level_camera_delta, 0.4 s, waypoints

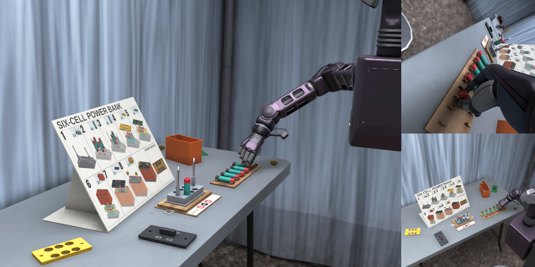R 181 486 1555, -26 96 13, -44 0 -90, 8, tips 12 24 105, 13 52 106, 5 37 62, -8 34 55, -18 33 50. Base. Camera 505, 1 23 97, 100 -3 0

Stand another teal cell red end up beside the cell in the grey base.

R499495500500500500497t500502500i500498499m500500499r500500499l500500499 B500500500
